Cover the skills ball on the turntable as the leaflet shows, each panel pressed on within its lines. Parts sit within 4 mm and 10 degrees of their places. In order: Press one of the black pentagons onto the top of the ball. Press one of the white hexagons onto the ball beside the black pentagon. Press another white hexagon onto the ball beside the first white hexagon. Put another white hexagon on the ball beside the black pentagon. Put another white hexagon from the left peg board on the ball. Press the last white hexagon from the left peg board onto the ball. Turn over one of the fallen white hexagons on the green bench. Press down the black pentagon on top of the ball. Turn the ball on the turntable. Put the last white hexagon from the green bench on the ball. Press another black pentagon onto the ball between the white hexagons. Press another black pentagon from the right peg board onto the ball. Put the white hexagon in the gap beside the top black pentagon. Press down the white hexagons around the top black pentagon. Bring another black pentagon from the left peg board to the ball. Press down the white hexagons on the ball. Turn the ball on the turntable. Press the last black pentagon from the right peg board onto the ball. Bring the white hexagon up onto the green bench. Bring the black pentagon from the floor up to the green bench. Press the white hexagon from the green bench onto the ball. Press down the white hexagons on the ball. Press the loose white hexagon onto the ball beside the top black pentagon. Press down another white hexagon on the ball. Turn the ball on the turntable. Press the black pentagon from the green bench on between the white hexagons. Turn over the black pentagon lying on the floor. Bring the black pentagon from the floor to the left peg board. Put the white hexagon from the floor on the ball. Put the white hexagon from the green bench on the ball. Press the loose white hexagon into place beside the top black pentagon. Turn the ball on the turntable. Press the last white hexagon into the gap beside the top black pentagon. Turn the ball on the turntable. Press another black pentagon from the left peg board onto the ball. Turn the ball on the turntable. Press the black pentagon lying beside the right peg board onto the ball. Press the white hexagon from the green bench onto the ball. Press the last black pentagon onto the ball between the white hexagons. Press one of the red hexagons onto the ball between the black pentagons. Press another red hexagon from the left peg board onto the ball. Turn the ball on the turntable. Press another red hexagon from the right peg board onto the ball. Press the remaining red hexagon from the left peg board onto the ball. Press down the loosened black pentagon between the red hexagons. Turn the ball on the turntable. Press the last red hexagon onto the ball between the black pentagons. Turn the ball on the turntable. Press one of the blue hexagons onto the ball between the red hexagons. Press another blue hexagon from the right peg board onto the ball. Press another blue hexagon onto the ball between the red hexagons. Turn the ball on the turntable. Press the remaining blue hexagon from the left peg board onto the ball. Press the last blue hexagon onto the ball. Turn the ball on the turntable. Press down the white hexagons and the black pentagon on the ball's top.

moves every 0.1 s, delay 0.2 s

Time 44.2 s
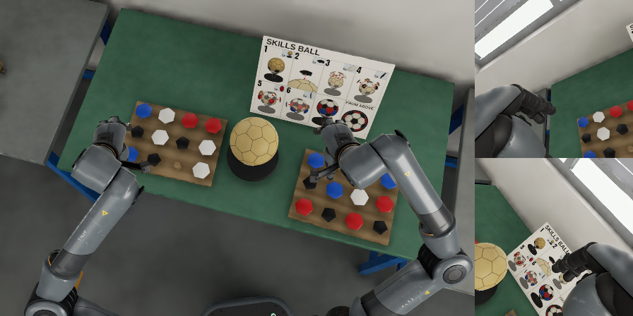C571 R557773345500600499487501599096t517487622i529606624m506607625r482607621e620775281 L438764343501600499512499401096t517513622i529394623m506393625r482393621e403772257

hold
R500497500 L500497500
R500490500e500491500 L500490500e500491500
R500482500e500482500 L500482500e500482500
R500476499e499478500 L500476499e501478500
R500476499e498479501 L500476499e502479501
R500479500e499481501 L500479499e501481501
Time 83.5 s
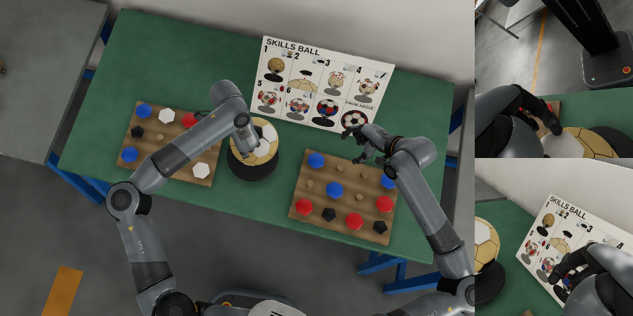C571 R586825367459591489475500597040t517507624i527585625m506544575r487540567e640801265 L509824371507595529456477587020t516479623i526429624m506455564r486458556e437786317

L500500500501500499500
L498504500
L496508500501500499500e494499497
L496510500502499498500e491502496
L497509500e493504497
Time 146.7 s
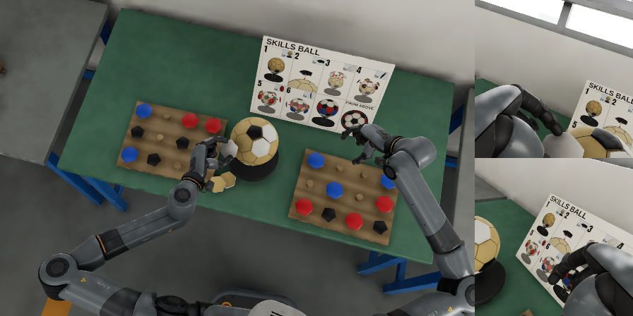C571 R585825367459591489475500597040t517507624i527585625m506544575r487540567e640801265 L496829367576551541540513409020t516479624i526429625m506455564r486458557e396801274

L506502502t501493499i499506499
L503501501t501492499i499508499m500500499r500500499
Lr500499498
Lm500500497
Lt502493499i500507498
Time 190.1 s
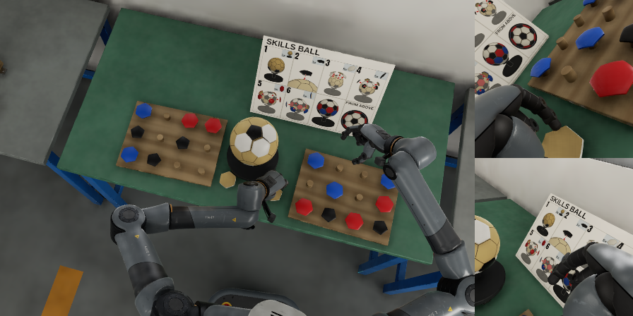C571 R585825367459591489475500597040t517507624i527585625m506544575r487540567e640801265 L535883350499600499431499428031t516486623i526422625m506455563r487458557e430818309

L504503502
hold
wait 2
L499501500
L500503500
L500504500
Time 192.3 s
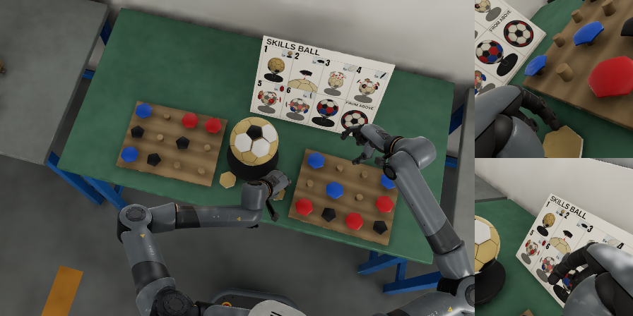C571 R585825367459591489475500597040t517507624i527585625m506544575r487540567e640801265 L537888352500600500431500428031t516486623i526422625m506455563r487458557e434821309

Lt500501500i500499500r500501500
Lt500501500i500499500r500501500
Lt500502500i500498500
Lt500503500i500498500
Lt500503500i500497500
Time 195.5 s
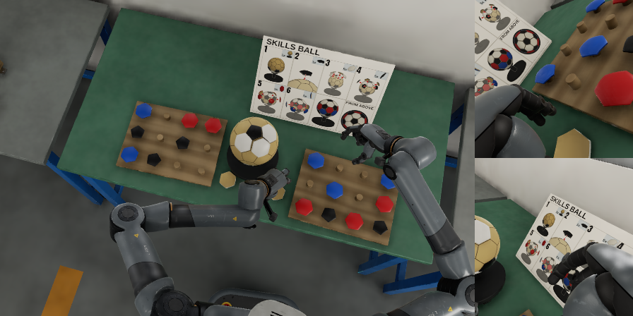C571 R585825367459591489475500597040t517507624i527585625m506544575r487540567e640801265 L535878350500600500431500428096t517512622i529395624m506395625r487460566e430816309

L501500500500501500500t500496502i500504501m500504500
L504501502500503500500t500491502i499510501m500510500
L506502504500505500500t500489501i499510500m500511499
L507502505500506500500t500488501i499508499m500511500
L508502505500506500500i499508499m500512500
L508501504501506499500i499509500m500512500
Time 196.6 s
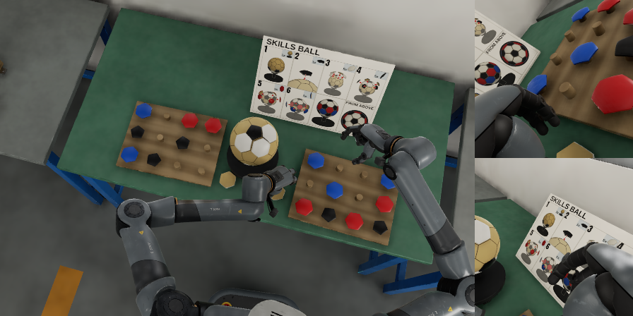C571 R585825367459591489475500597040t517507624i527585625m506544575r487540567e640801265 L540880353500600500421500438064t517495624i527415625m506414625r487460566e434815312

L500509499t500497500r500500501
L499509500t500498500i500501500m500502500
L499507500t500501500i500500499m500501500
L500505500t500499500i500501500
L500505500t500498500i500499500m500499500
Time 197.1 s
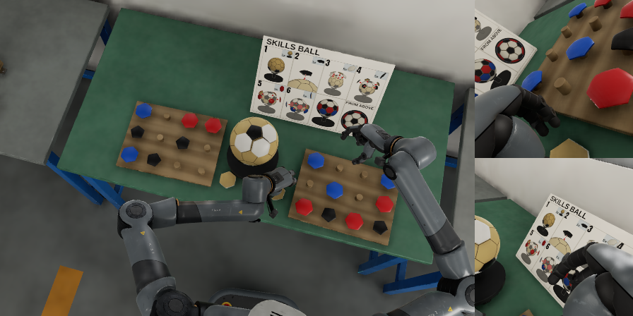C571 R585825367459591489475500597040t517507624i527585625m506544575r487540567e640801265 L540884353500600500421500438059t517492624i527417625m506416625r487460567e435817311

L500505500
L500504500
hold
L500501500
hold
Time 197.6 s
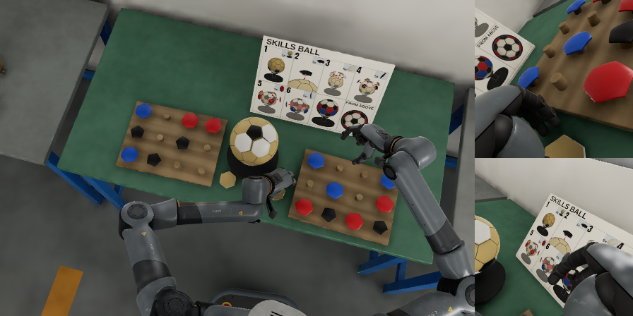C571 R585825367459591489475500597040t517507624i527585625m506544575r487540567e640801265 L540887353500600500421500438057t517490624i527417625m506416625r487460567e435819311

hold
hold
L500501499
hold
L500502500
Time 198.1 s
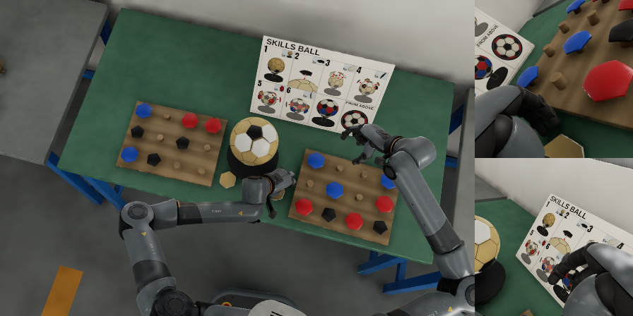C571 R585825367459591489475500597040t517507624i527585625m506544575r487540567e640801265 L540887353500600500421500438057t517490624i527416625m506416625r487460567e435819311

L500502500
L500500500
hold
hold
hold
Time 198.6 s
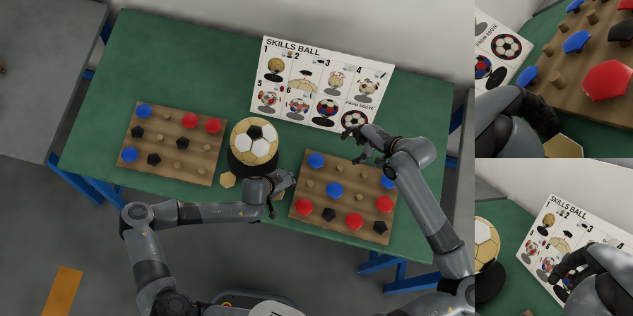C571 R585825367459591489475500597040t517507624i527585625m506544575r487540567e640801265 L540887353500600500421500438057t517490624i527416625m506416625r487460567e436819311

Lt500500499
hold
Lt500499500i500501500m500501500
L499500499t500497500
L498500498t500493500i500503500m500503499r500500498
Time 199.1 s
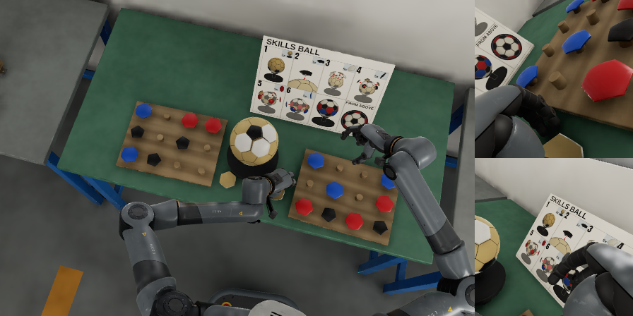C571 R585825367459591489475500597040t517507624i527585625m506544575r487540567e640801265 L540887353500600500421500438057t517490623i527416625m506416625r487460567e436819311

L498500498t500489500i500505500m500505499r500500497
L498500499i500505500m500505500r500500497
L497500499t501492500i500505500m500505500r500500497
L497500498t501493499i500505500m500505500r500500497
L498500498t500493499i500505499m500505499r500500497
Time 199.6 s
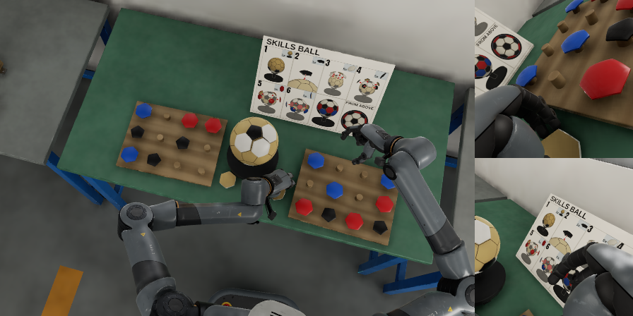C571 R585825367459591489475500597040t517507624i527585625m506544575r487540567e640801265 L539887352500600500421500438044t517482623i526421625m506421624r487460565e435819310

L498500498t500493499i500505499m500505499r500500497
L498500498t500494499i500505499m500505499r500500497
L498500498t500495499i500505500m500504500
L498500498t500495499m500504500r500499497
L497500498i500503500m500503500
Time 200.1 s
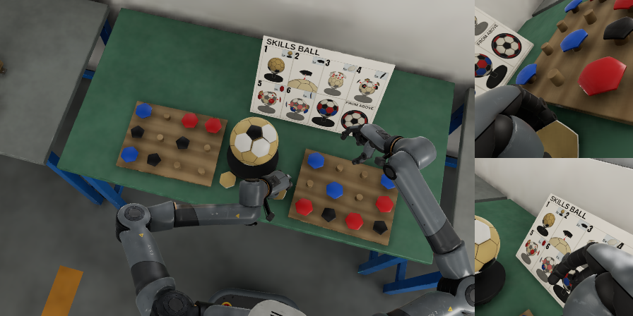C571 R585825367459591489475500597040t517507624i527585625m506544575r487540567e640801265 L538887351500600500421500438028t517473622i526428624m506428623r487460560e433819310

Lt500496500i500503500m500503500
L498500498i500503500m500503500r500499499
L497500498t500507502i500498501m500498501r500499501
L497500498t500502502i500502501m500502501r500501510
L498500498i500503500m500503501
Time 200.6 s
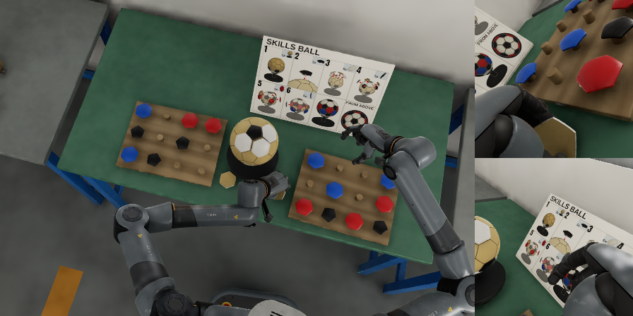C571 R585825367459591489475500597040t517507624i527585625m506544575r487540567e640801265 L536887350500600500421500438016t517467622i525434624m506434623r487458557e432819309

L498500498t500497501i499505500
L498500498t500496500i500505500m500504500r500500502
L498500498t499495500i500504500m500505500
L498500499i500505500
Lt500499500i500501500m500500499
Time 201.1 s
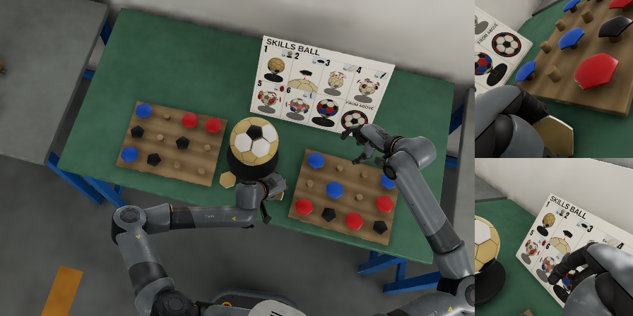C571 R585825367459591489475500597040t517507624i527585625m506544575r487540567e640801265 L535887349500600500421500438015t517468624i525437625m506437624r487459567e430819308

Lt501495498i500503499m500502499r500500499
Lt500499500i500501500m500500501r500501500
Lt500496499i500502500m500502500
Lt500494498i500503499m500503499r500500498
Lt501491497i500505498m500504498r500500497
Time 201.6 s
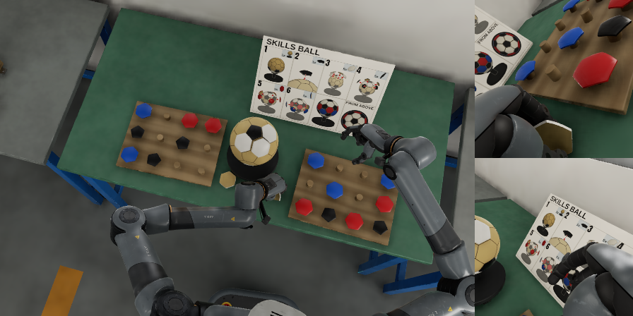C571 R585825367459591489475500597040t517507624i527585625m506544575r487540567e640801265 L535887349500600500421500438005t517463623i525442624m506441624r487460566e430819308

L502498501i500504499
L504496503t501493498i500504499m500503499r500500497
L503496502503500496500t501493498r500500497
L500498499507500492500t501494498
L497499497509500489500t501495499r500500497
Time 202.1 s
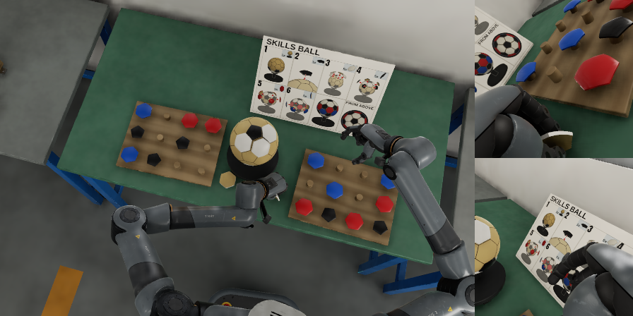C571 R585825367459591489475500597040t517507624i527585625m506544575r487540567e640801265 L535887349500600500421500438000t517459622i524443624m506443623r487460563e431819309

L497499497510500486500t500497499i500502499m500501500
L497501497511500486500t500498499r500499497
L497502497511500486500t500499500i500501500m500499500
L498503498508501490500t501500500r500498500
Lr500499501
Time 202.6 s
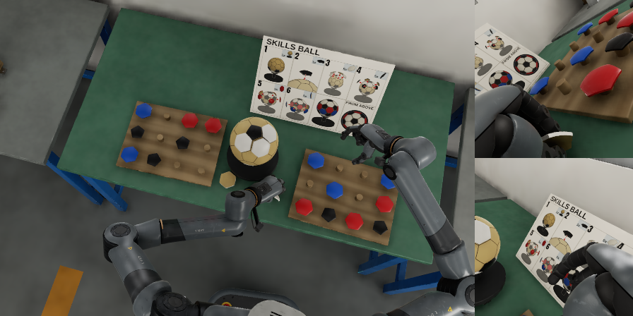C571 R585825367459591489475500597040t517507624i527585625m506544575r487540567e640801265 L535885349521596517424527440000t517460622i524443624m506443624r487460559e423830297

L499501499t500499500i500501500m500501500r500500501
L498500499i500500499m500501500r500501500
L497499498t500500499i500499499m500499500r500501499
L498498498t500499500i500501500m500501500
L498498498t500500499i500499500m500499500
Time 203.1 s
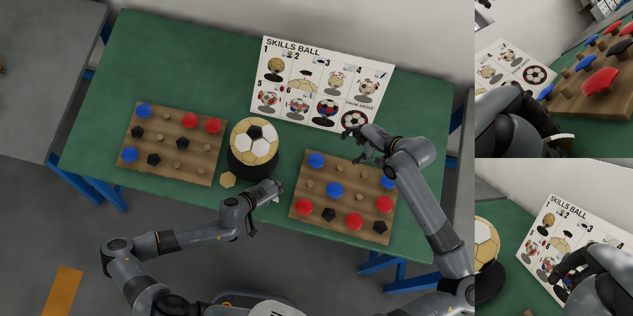C571 R585825367459591489475500597040t517507624i527585625m506544575r487540567e640801265 L535886349529593523427537443001t517461623i524443624m506442624r487459559e421836289

L498498498t500501500i500499500m500499500
L498499498t500509500i501492500m500493500r500500501
L498499499t500508501i501494501m500495501r500500504
L498499499t500509501i501494501m500494501r500501505
L498499498t500503500m500498500r500501506
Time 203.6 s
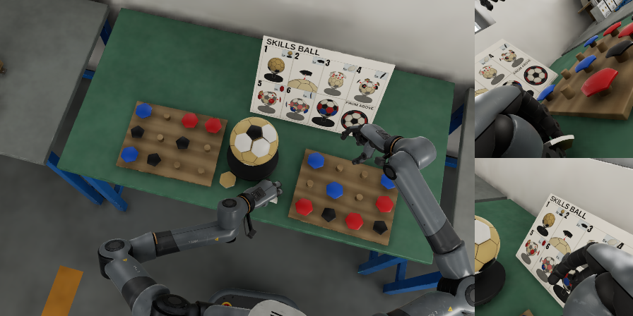C571 R585825367459591489475500597040t517507624i527585625m506544575r487540567e640801265 L534885348530593523427538443006t517463622i525440624m506440624r487459558e420835289

L497499498t500507500i501494500m500493500
L497498498t500504500i500496500m500496500r500500503
L498498498t500506501i500495500m500494501
L498499498t500502500i500499500m500499500
L498499498t500507500i501494500m500494500r500499501
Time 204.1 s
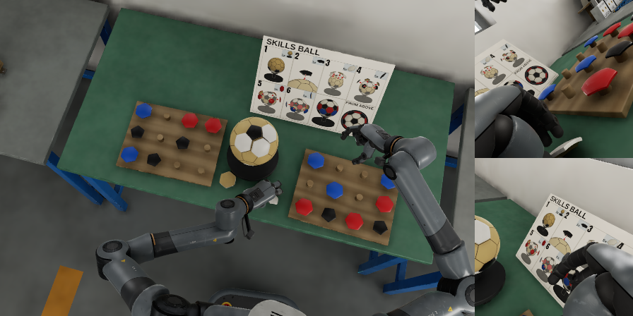C571 R585825367459591489475500597040t517507624i527585625m506544575r487540567e640801265 L532884347529593523427538443025t517473623i525431625m506431624r487460565e418834288

L498499498t500502500i500497500m500497500
L498499498t500505500i500495500m500495500
L498499498t500501500i500499500m500499500
L498499499t500507500i501494500m500494500
L498498499t500501500i500499500m500498500
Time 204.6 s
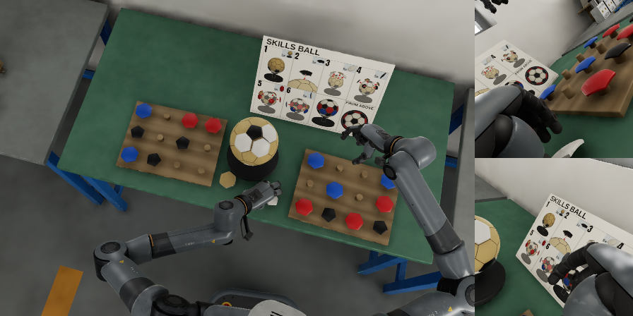C571 R585825367459591489475500597040t517507624i527585625m506544575r487540567e640801265 L531884346529593523427538443036t517479623i526426625m506426625r487459567e417834287

L498498498t500506500i501495500m500495500
L498499498t500501500i500499500m500499500
L498499498t500507500i501494500m500494500
L498498498t500511500i501490500m500490500
L497496498t500513500i501488500m500488500
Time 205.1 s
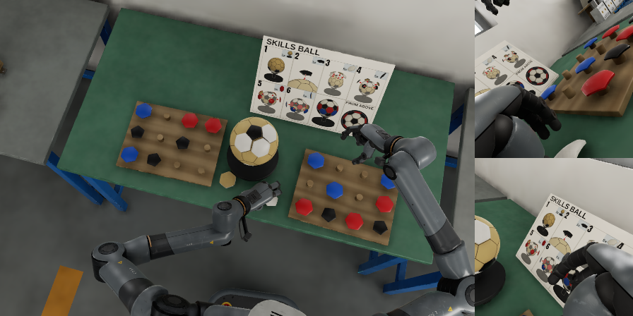C571 R585825367459591489475500597040t517507624i527585625m506544575r487540567e640801265 L530883345529593523427538443047t517484623i526421625m506421625r487459567e416833286

L497493498
L498487498t500505500
L500481500e495486507
L500476500e495483509
L500473500e495482509
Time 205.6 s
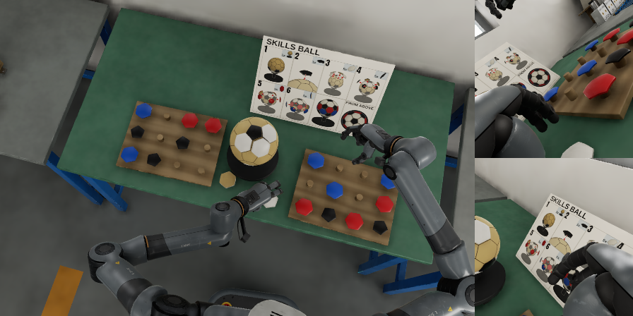C571 R585825367459591489475500597040t517507624i527585625m506544575r487540567e640801265 L529880344530593523427538443072t516498624i528409625m506409625r487459567e414831286

L500480500e497487506
Le499494503
hold
hold
L498500501500502501500t500499500m500501500
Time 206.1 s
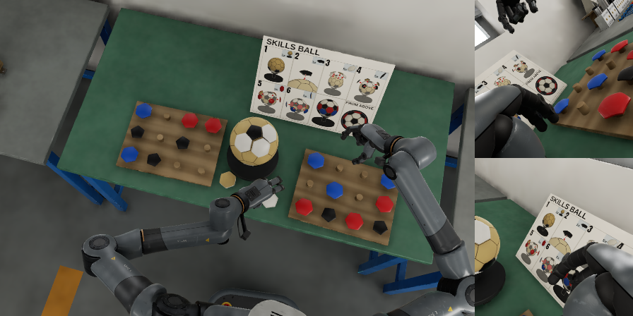C571 R585825367459591489475500597040t517507624i527585625m506544575r487540567e640801265 L529869344529593523427537443073t516498624i528409625m506408625r487459567e412824290

L496500501500505502500t500495500i500504500m500505500
L493499502500509503500
L489499503501513505500t500495500i500504500m500505500
L484500505501517507500t500495500i500504500m500504500
L481500506500519507500i500504500
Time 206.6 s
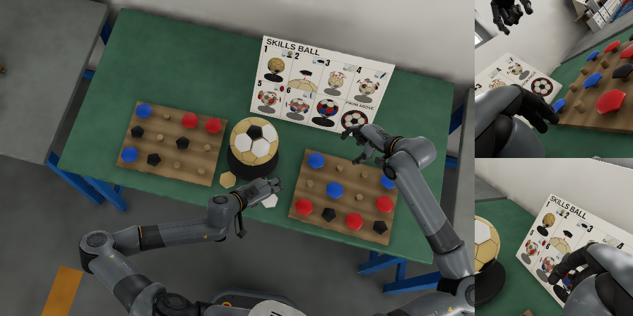C571 R585825367459591489475500597040t517507624i527585625m506544575r487540567e640801265 L527870344529594521421535449067t516495624i527411625m506412625r487459567e411818292

L480499506500517506500t500496500i500502500m500502500
L481500505500515506500t500499500i500501500
L483501504499514505500t500496500i500502500m500503500
L484501505500512505500t500501500i500501500m500501500
L481502506500513506500t500501500
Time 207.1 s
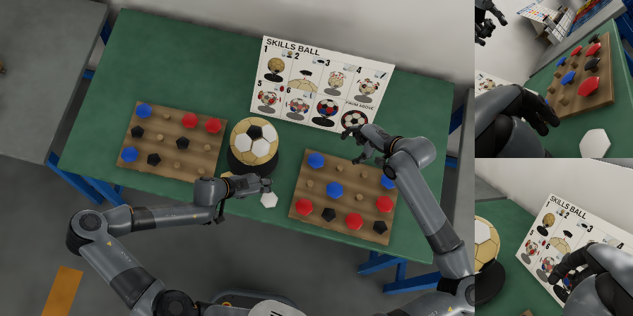C571 R585825367459591489475500597040t517507624i527585625m506544575r487540567e640801265 L518870347523596515406526478057t517490624i527416625m506416625r487459567e412790300

L477504507500516507500m500499500
L476503508500517507500e533471512
L479506505500516508500e516492507
L480510504500517508500e511503508
L481512504500519508500e512507510
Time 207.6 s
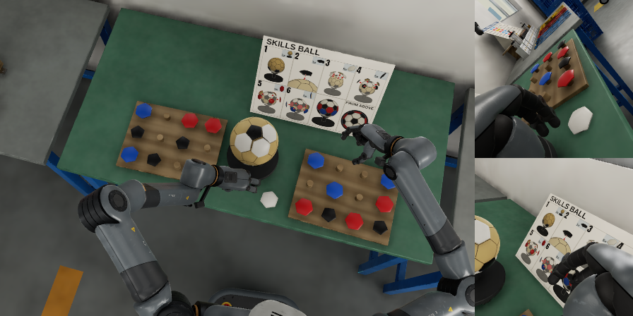C571 R586825367459591489475500597040t517507624i527585625m506544575r487540567e640801265 L507871351517598511401516505057t517490624i527417625m506417625r487459567e429764308

L485512504500518508500e512508510
L490512503499515507500e511509509
L495511502499511505500e508510507
L497511501500506503500
L499507501500503501500
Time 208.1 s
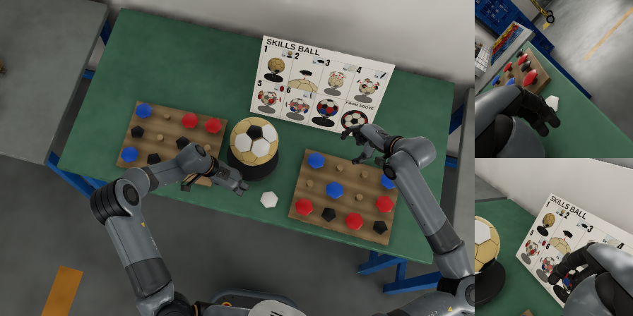C571 R585825367459591489475500597040t517507624i527585625m506544575r487540567e640801265 L497877353506599508407502536057t517490624i527417625m506417625r487459567e435767313

hold
hold
L501502502
L501505505501500500500e498509502
L501507508e498511502
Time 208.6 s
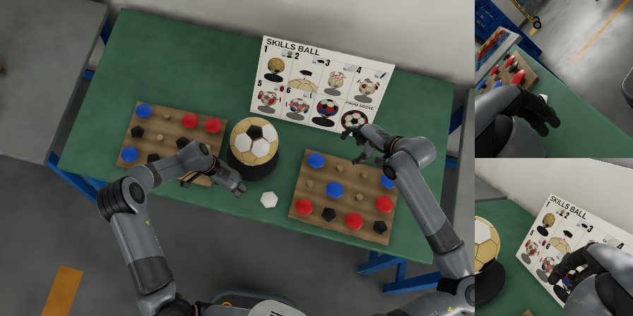C571 R585825367459591489475500597040t517507624i527585625m506544575r487540567e640801265 L497880353504600507409500542057t517490624i527417625m506417625r487459567e437770314

L500507508e500512503
L501507507e501511503
L502506506e500510502
L501506505e501508502
L501505504e499508501
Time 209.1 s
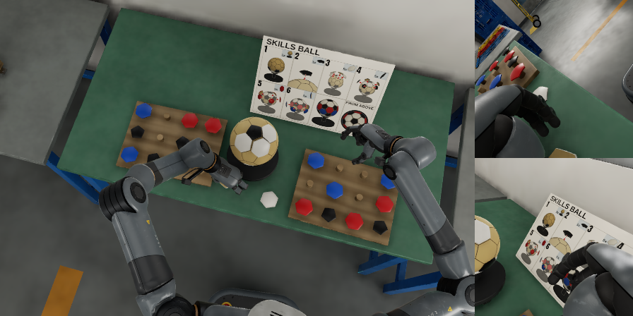C571 R585825367459591489475500597040t517507624i527585625m506544575r487540567e640801265 L497883357504600508409500542057t517490624i527417625m506417625r487459567e437775316

hold
hold
hold
hold
L500502500
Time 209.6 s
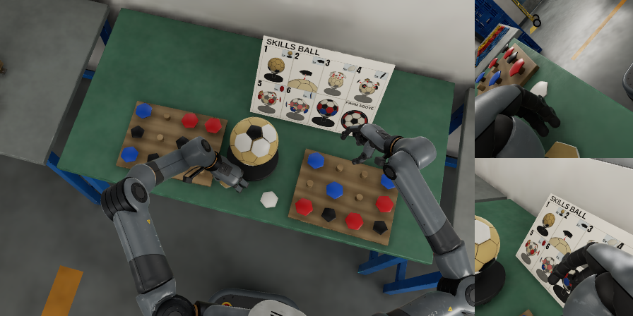C571 R585825367459591489475500597040t517507624i527585625m506544575r487540567e640801265 L498885359504600508409500542057t517490624i527417625m506417625r487459567e437778316

L500503501e498506500
L500503501e497508500
L499502500e497507500
L500502499e498505500
L500502500e497504499
L500502500e497504499
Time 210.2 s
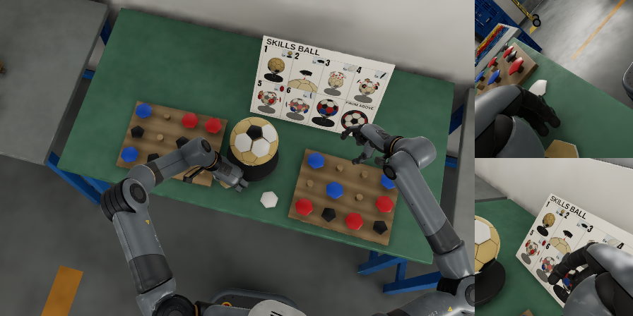C571 R585825367459591489475500597040t517507624i527585625m506544575r487540567e640801265 L498886359504600508409500542057t517490624i527417625m506417625r487459567e435781316

L500502500e497505499
L500502500e497505499
L500500500e501497500
hold
L500500500
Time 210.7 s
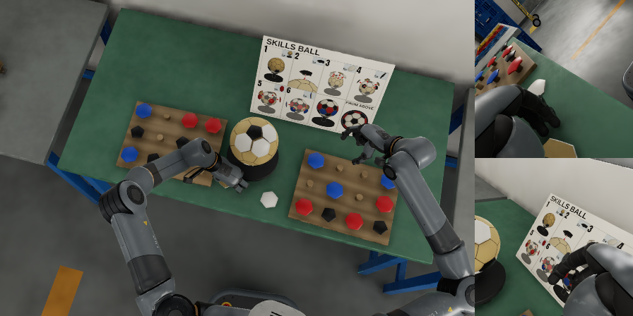C571 R585825367459591489475500597040t517507624i527585625m506544575r487540567e640801265 L498887359504600508409500542057t517490624i527417625m506417625r487459567e434783316

hold
Lt501499500
hold
Lt500498500m500501500
L498500501t500494500i500503500m500503499r500500499
L497500501t500490500i500504500m500505499r500500497e496506499
L497501501t501489499i500505499m500505499e495505498
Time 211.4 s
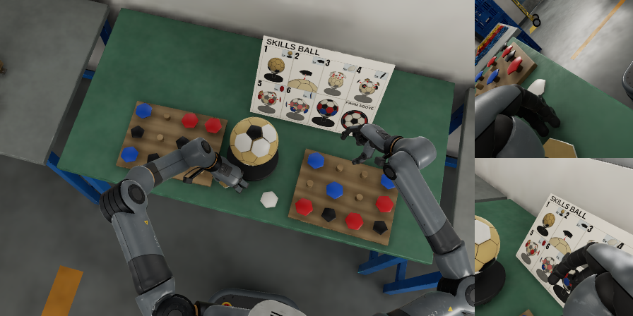C571 R585825367459591489475500597040t517507624i527585625m506544575r487540567e640801265 L498887359504600508409500542057t517490624i527417625m506417625r487459567e435782316

L497501501i500505499m500505499r500500497e495506498
L498500501t501492499i500506500m500506500r500500497e495506498
L497500501t500495500r500500497
L497500501t500494499i500505500m500505500r500500497
L497500501t500494499i500505499m500505499r500500497
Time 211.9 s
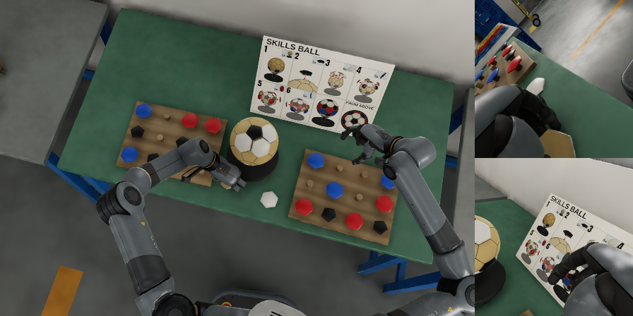C571 R585825367459591489475500597040t517507624i527585625m506544575r487540567e640801265 L496887360504600508409500542038t517478623i526423624m506424623r487459563e432785315

L497500502t500494499i500505499m500505499
L497500502t500495500i500504500m500504500r500499497
L497500501t500496500i500504500m500503500
L497500501t500497500m500503500
L497500501t500496500i500504500m500503500r500499499
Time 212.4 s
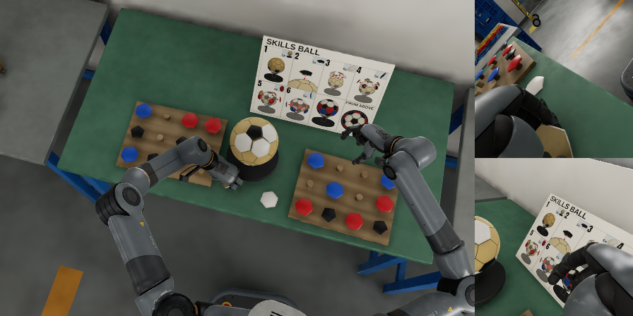C571 R585825367459591489475500597040t517507624i527585625m506544575r487540567e640801265 L495887361504600508409500542022t517470622i526430624m506432623r487459558e432785315

L498500501m500504500
L498500501t500497499i500503500
L497500501t500501500r500500501
L497500501t500501500i500502500m500501500r500500502
L497500501t500500501m500501500r500501502
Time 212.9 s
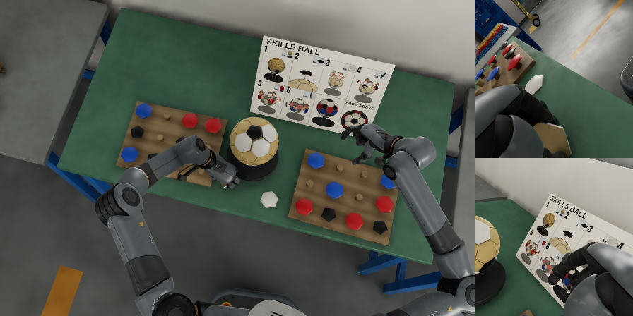C571 R585825367459591489475500597040t517507624i527585625m506544575r487540567e640801265 L493887361504600508409500542013t518465622i525435624m506436623r486458557e431785315

L497500501t500498500i500502500m500502500
L498500501t499503502i500500501m500499502r500502509
Lt499500501i500503500m500502501
Lt499504501i500503500m500503500
Li500504500m500505500
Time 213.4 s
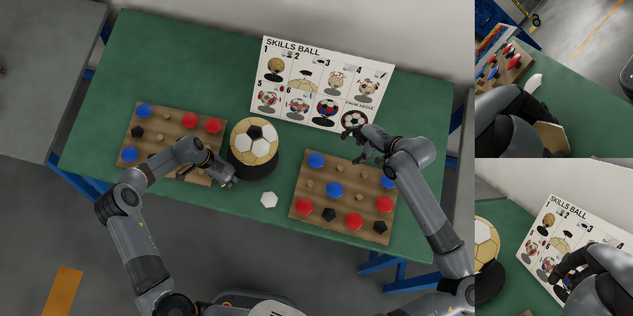C571 R585825367459591489475500597040t517507624i527585625m506544575r487540567e640801265 L492887362504600508409500542011t517465622i525437624m506437624r487459560e431786315

Lt500497500i500501500m500501500
Lt501492498i500501499m500501499r500500497
Lt501489497i500503499m500502498
L500499500t501495499i500501500m500502500r500500497
L500498500t500498500m500501500r500500497
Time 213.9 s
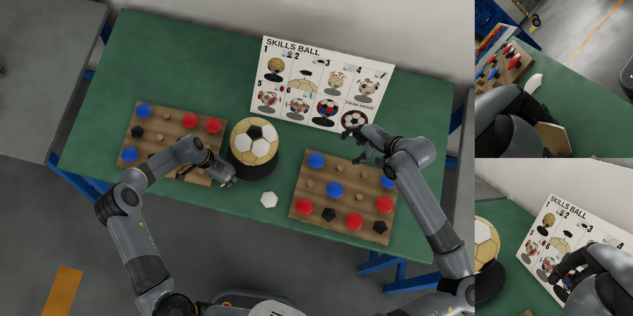C571 R585825367459591489475500597040t517507624i527585625m506544575r487540567e640801265 L492887362504600508409500542008t517465623i525441624m506441624r487460567e431786315

L500498500r500500497
L500498499t500498500i500502500m500501500r500500497
L500498498500499500500r500500497
L501498496t500497499m500502499
L502499493499497501500i500502499r500499498
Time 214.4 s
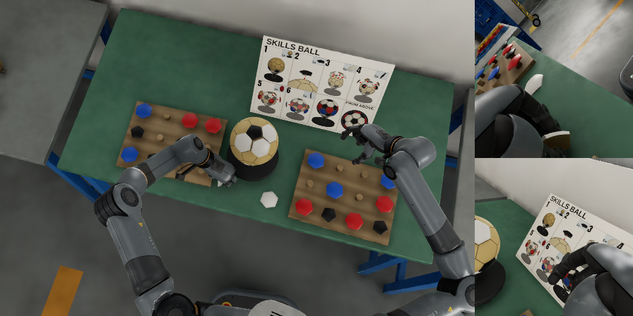C571 R585825367459591489475500597040t517507624i527585625m506544575r487540567e640801265 L492887362504600508409500542002t517460622i525442624m506442624r487460561e431785314

L504499491499494501500r500499498
L507499490499492500500m500501500
L510500489498491500500t501497499r500499499
L512500490498489500500t501496499i500503500m500502500r500499499
L514500492498487500500
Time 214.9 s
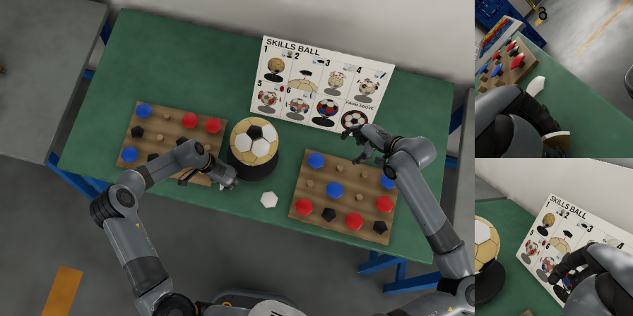C571 R585825367459591489475500597040t517507624i527585625m506544575r487540567e640801265 L494886358503600507406500534000t517460622i524443624m506443623r487459558e429783313

L515500493497486500500i500503499r500499499
L516500493497486501500t500496499
L515500495498488501500t500498500i500501500m500501500
L512500497498490500500t500499500i500501500r500501501
L508500498499493500500r500501502
